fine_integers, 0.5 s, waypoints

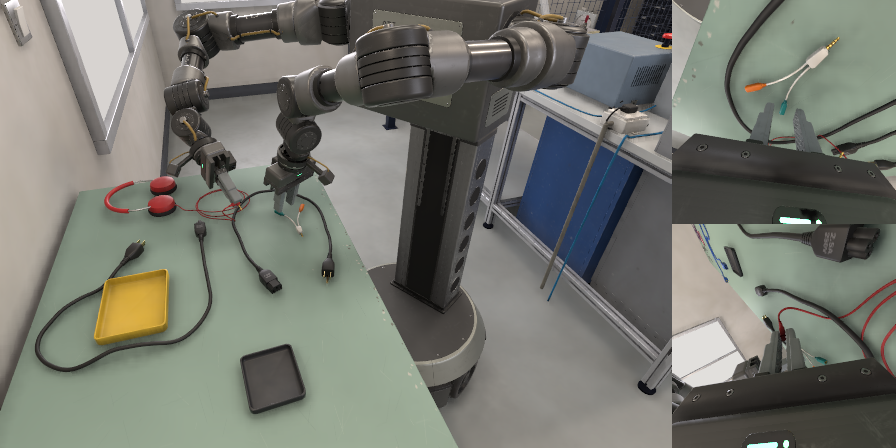R 502 -191 74, 13 85 -52, -14 -50 -86, 8. L 408 -137 42, 1 -30 -96, 100 3 0, 29. Base. Camera 945 503 589, -60 -54 -59, -66 75 0
50174,-19129,7388,-21001,2286,-583,807,40813,-13682,4160,20271,20884,-3052,2854,0,0,0

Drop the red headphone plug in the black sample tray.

56354,-8983,7422,-21270,5374,-1542,3,40084,-2198,6607,20272,20882,-3091,2854,2,0,3
